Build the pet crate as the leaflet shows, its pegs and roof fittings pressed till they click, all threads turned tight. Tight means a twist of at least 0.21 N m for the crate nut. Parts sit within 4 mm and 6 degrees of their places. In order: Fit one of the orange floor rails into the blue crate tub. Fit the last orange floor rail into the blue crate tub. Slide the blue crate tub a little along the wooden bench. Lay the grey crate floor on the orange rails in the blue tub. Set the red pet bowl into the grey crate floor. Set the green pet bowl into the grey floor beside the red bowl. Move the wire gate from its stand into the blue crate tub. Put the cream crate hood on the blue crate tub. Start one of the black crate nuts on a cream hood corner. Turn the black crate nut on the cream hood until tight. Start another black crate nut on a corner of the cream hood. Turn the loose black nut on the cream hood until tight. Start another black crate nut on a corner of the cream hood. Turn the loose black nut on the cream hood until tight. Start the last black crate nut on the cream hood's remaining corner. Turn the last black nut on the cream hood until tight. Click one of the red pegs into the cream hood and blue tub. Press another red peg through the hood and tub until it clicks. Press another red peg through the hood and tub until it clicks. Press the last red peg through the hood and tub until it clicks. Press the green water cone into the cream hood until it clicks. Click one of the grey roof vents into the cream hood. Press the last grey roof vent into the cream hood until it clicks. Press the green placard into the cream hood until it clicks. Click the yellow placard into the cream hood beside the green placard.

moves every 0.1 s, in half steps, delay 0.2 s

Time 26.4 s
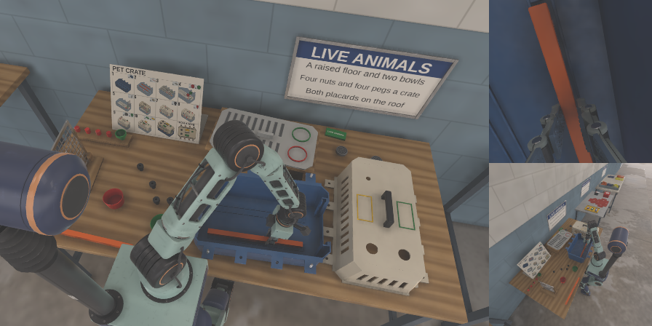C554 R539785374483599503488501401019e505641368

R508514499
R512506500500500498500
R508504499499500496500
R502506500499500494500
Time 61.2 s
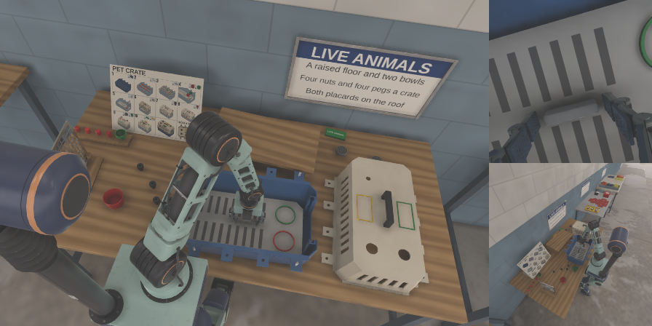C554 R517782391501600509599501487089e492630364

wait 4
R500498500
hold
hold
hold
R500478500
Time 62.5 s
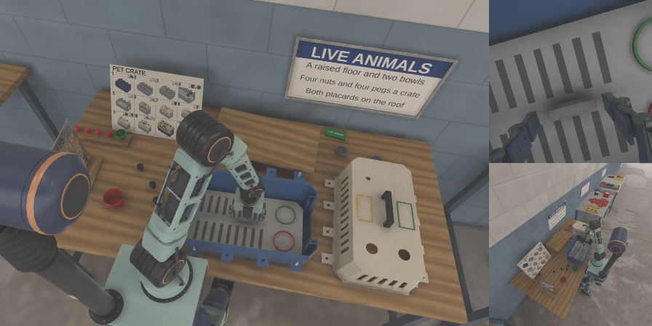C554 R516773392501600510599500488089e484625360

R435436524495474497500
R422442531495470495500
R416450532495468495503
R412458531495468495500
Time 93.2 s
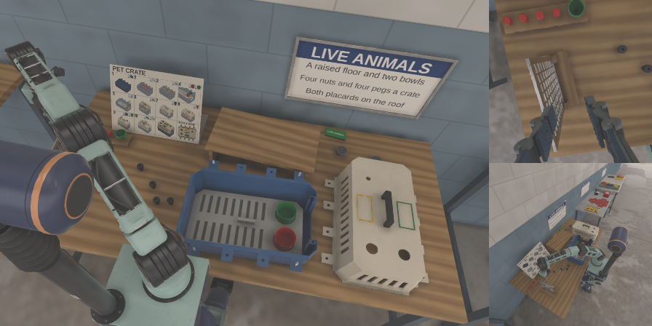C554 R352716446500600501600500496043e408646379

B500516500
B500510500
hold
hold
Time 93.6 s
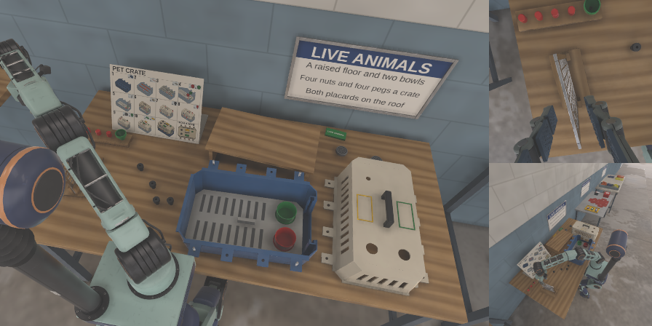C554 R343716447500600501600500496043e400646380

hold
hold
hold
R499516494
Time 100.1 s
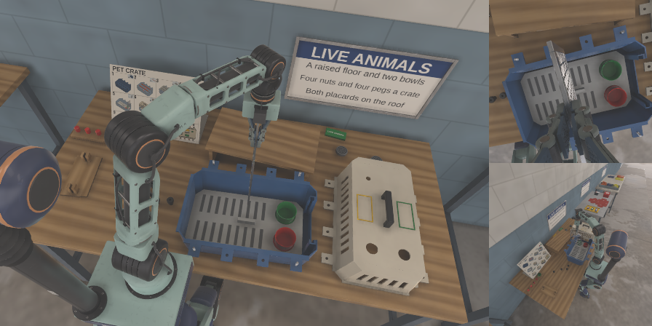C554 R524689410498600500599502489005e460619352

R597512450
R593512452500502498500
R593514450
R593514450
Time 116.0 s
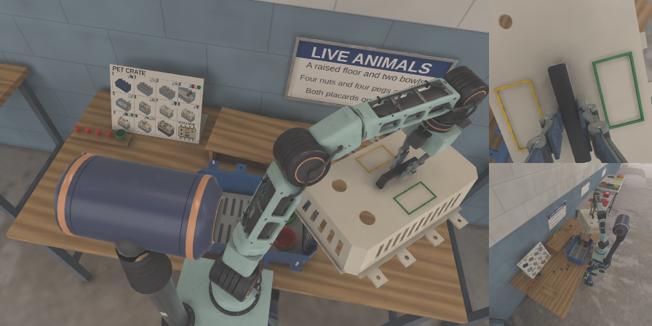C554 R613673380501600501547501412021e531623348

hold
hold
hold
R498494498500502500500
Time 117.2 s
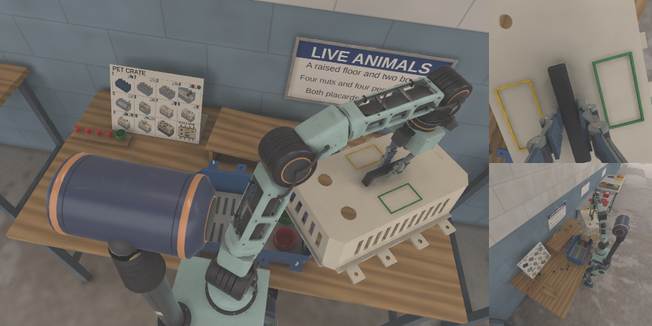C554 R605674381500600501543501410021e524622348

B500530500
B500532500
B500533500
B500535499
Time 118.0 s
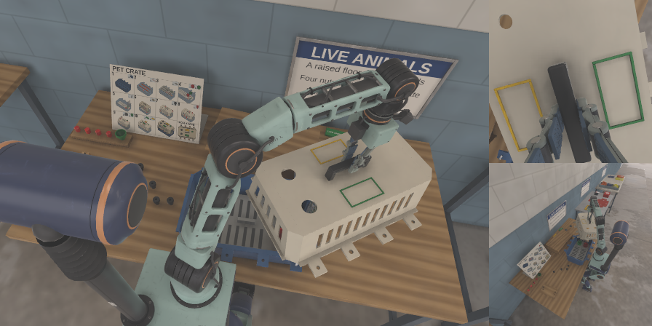C554 R578674385500600501543501410021e496622353

B500534500
B500532499
B500529499
B500526500
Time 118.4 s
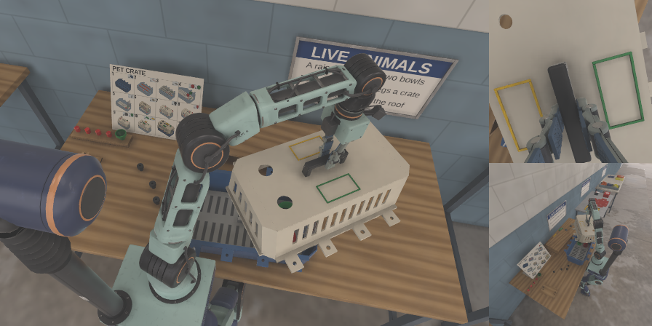C554 R563674388500600501543501410021e481622355

B500522500
B500518500
R502494498500500502500 B500514500
B500510500
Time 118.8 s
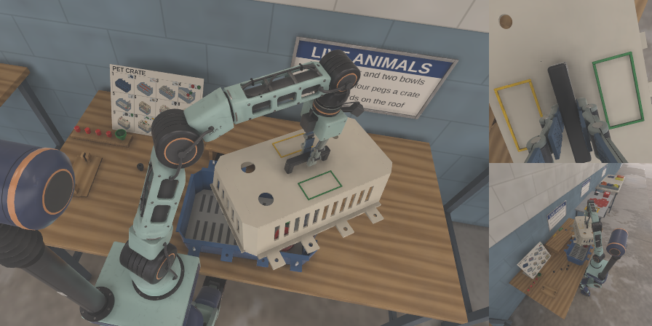C554 R552674389500600501543501409021e471622357

R500494500
hold
hold
hold
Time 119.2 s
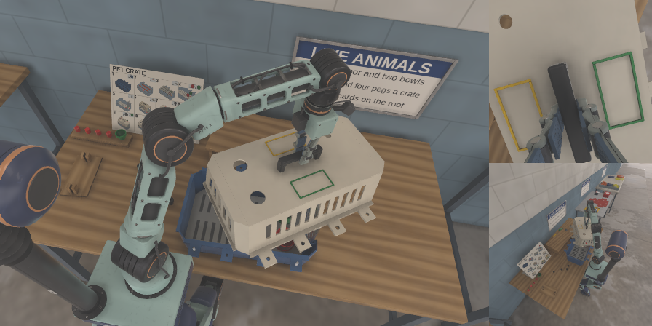C554 R549673390500600501543501409021e469622358

hold
R482498501500508500500
R464504503500518500500
R446508504500526502500
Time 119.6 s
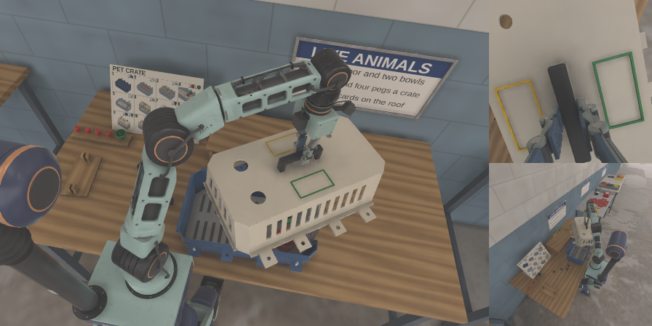C554 R549674390500600501542501409021e468622357

R438512504500530502500
R436516504500532502500
R435518502501532504500
R437522502501532504500
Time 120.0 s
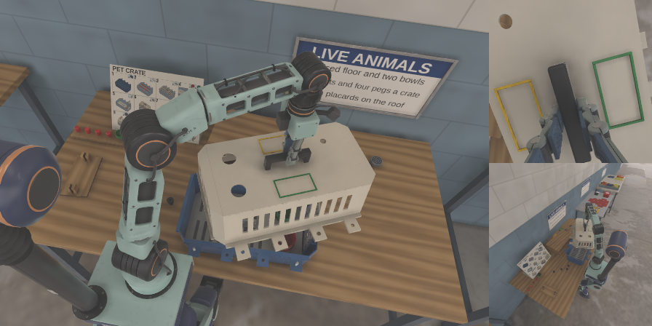C554 R537678391501600501519500402021e458617348

R443526503501530504500
R454520503501524504500
R468514502501516504500
R482504501500508502500
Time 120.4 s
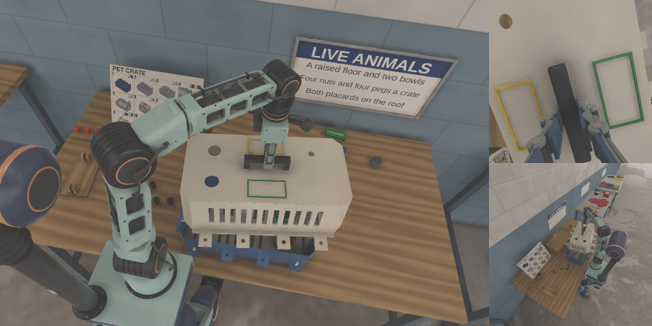C554 R524684392501600501494501400021e453615338

hold
hold
hold
hold
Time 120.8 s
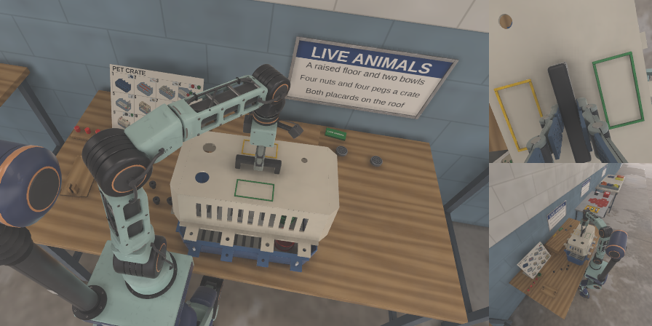C554 R521686392500600501488501401021e452614336

hold
R498510498
R497526496
R497530496
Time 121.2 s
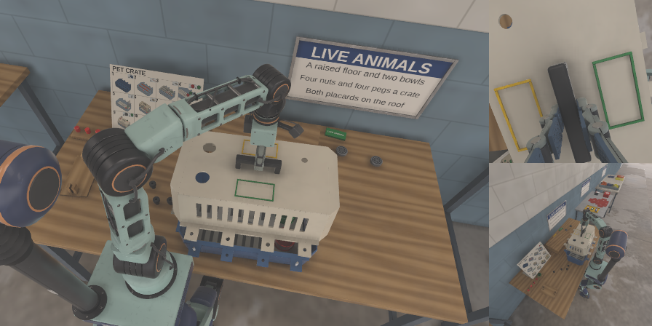C554 R521687392500600501488501401021e452614336

R498526498
R498512500
R498500498
hold
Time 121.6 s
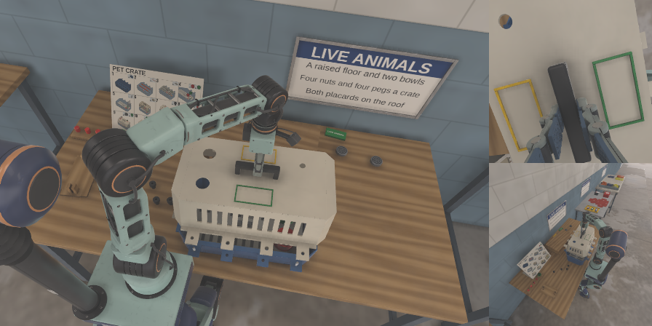C554 R520694392500600501488501401021e452614336

hold
hold
R500516500
R500540500
R498556500
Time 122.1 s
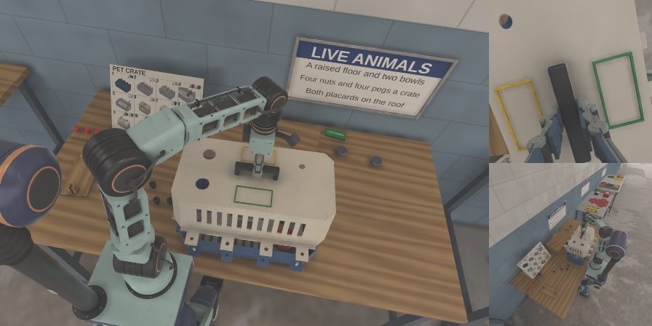C554 R521696392500600501488501401021e452614336

R498558500498500502500
R498548500
R500534500
R500524498
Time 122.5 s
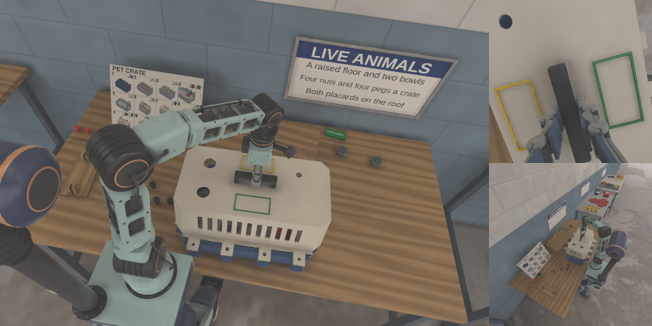C554 R520709392500600501488501401021e453615340

R498518498
R498506500
hold
R500494498
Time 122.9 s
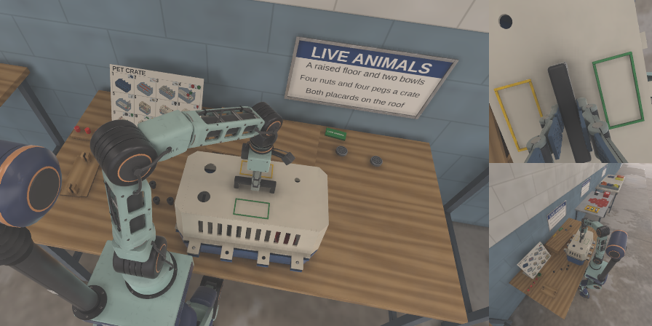C554 R520714392500600500488500401021e454615342

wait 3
R500500500
R500508500
R498510500
R498508500
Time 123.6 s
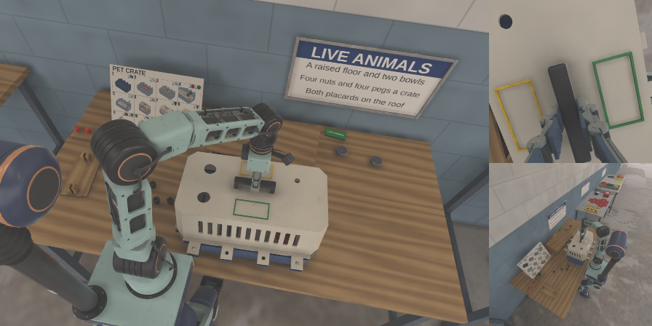C554 R520715392500600501488501401021e454615343

hold
R500498498
hold
hold
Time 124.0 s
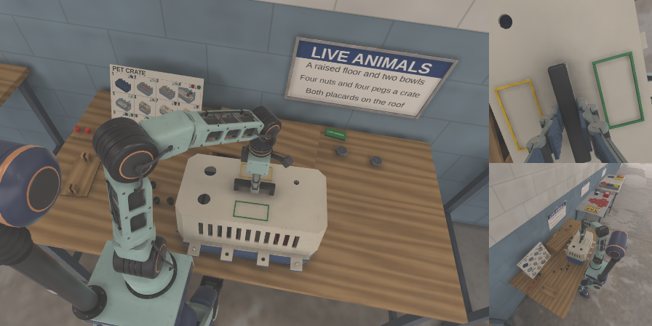C554 R520717392500600500488500401021e454616344

R500502498500500500526
hold
hold
hold
R498500500
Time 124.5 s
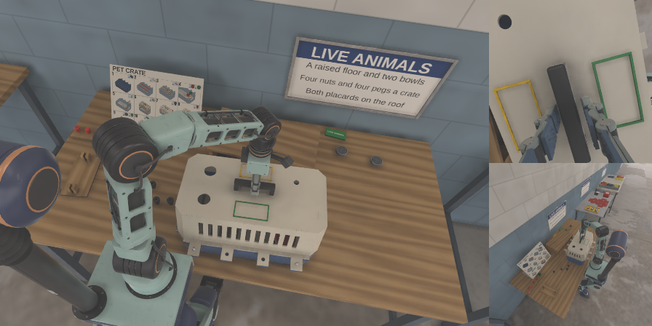C554 R520718392500600500488500401046e454616344

hold
hold
hold
R500476500
R500454502
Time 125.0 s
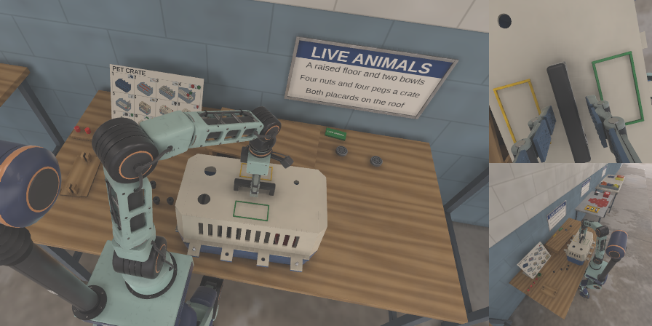C554 R520718392500600500488500401047e454616343

R494448511500494500500
R484454525500486500500
R467462549500476500500
R448474571500470500500
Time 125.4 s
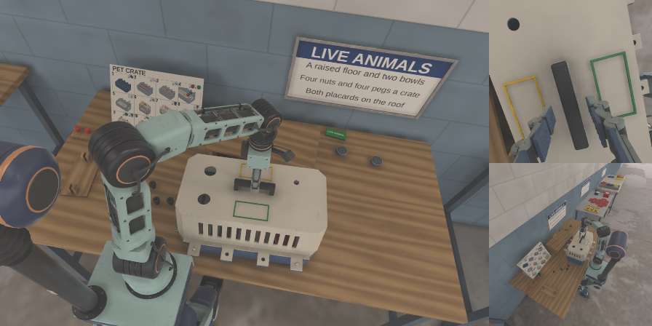C554 R519709394500600500491501400047e453615340

R436488583500466500500
R432498582500466500500
R427504579500466500500
R425510577500466502500
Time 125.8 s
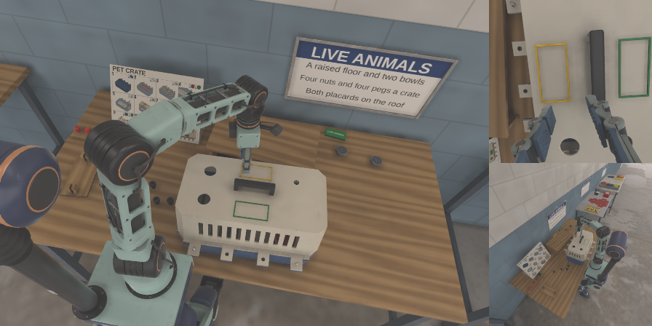C554 R508704409500600500514500401047e451615344

R425514575500466502500
R424516573502466500500
R424520569502466500500
R421526566500466502500
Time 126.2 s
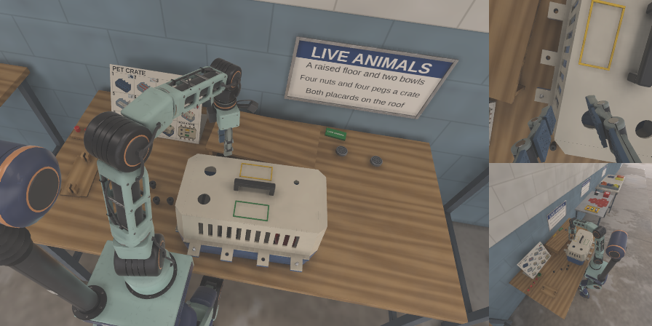C554 R491706426500600500540500408047e449617352

R419530564500466502500
R417536556502466500500e476514537
R416542549502466500500e474514533
R414550541502466502500
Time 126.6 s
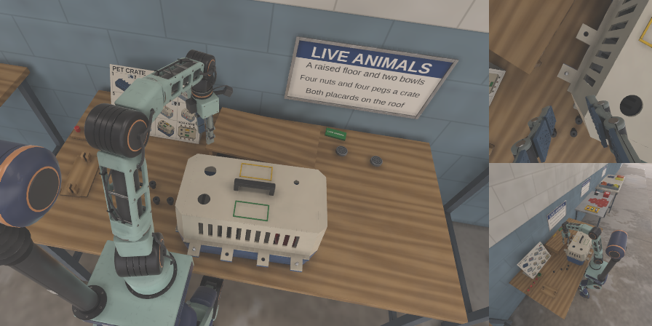C554 R473712440500600500562500422047e444620361

R415556532500466502500
R415558524500466500500
R414562520502466500500
R415564516502466502500
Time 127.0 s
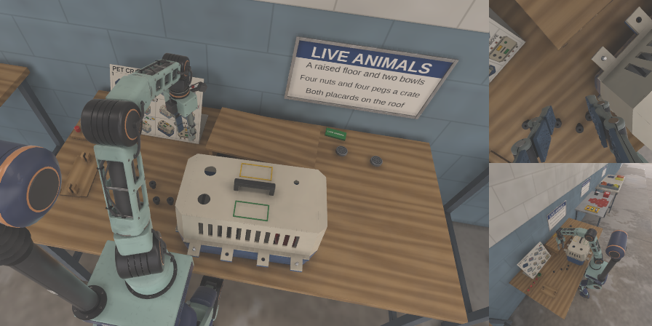C554 R454724448500600500580500441047e439623368

R417564514500466502500
R417566512500466502500
R416568510502466502500
R418566507502466500500
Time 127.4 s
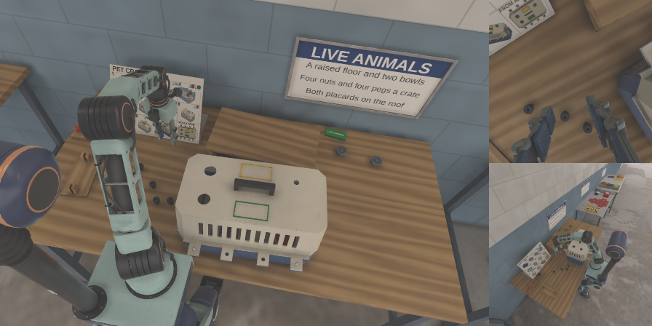C554 R436738452500600500593500464047e434628375

R418564509500466500500
R416566510500466502500
R422564507500468502500
R434552506502474500500
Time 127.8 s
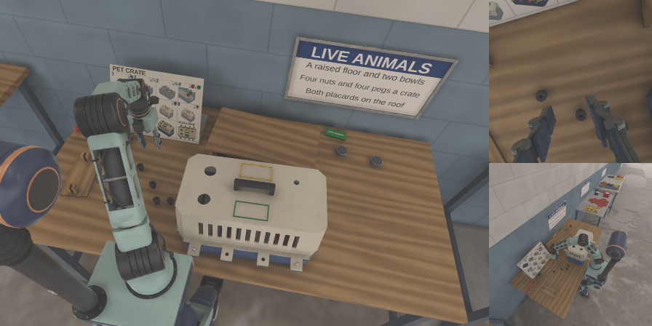C554 R417753454500600500599500489047e427635383

R452538505502480500500
R470524502500486502500
R486512501
hold
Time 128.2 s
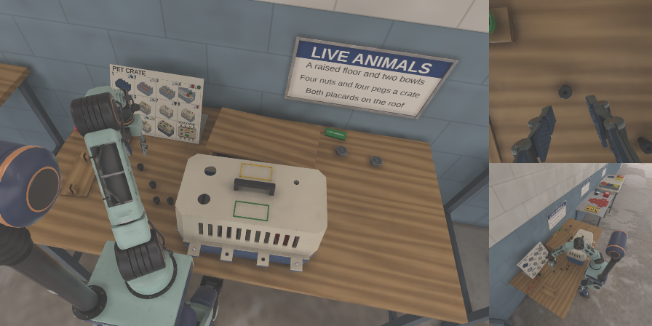C554 R404764455500600500600500508047e422640387

hold
hold
hold
hold
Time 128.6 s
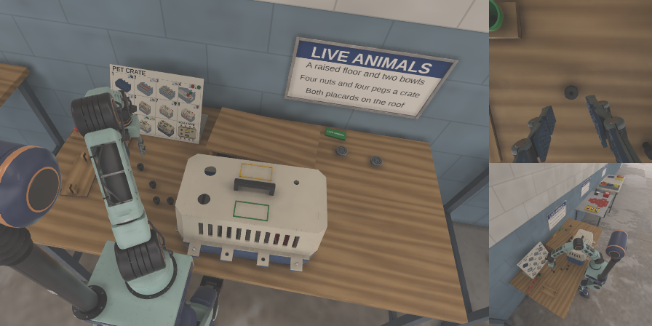C554 R403765455499600500600501509047e422640388

R502520500
R502542500
R500562500
R500570500
R502566500
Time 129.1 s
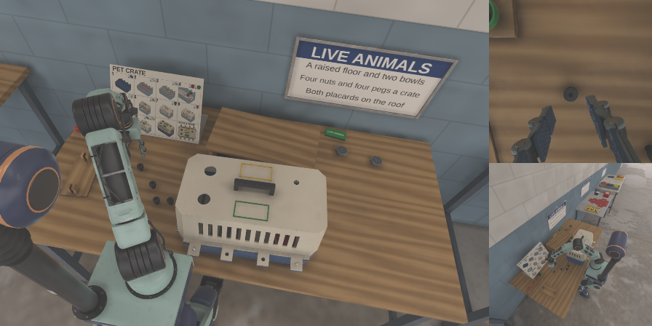C554 R403771455499600500600501509047e421644391

R500554502
R500540502
R500528500
R500514500
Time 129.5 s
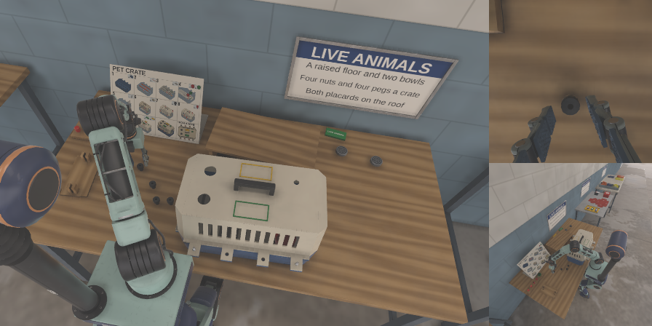C554 R403784455500600500600500509047e419651396

hold
hold
hold
R500500500500500500469
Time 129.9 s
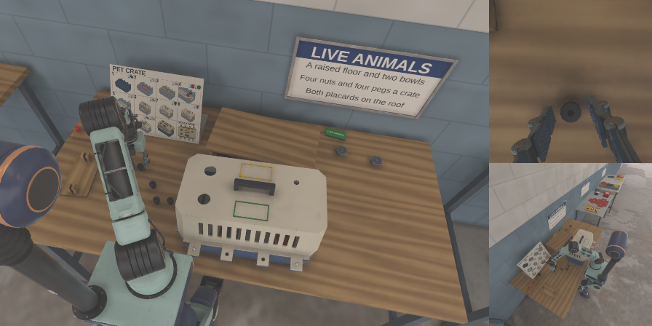C554 R403787455499600500600500509047e419652397

hold
hold
hold
hold
hold
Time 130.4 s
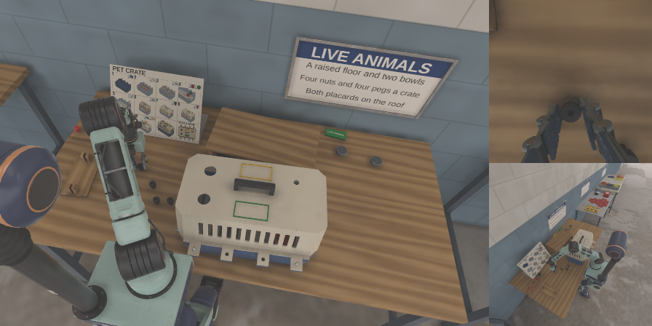C554 R403787455499600500600500509027e419652397

hold
hold
R502476500500498500500
R508452500500494500500
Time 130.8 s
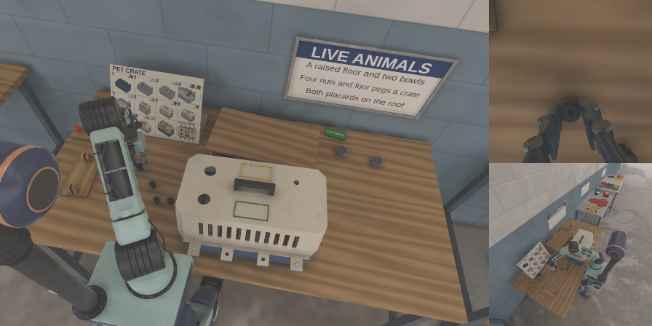C554 R403787455499600500600500509026e419652397

R528432499500482500500
R553428498500472500500
R571430501498466500500e548456475
R582434501498464498500e550462476
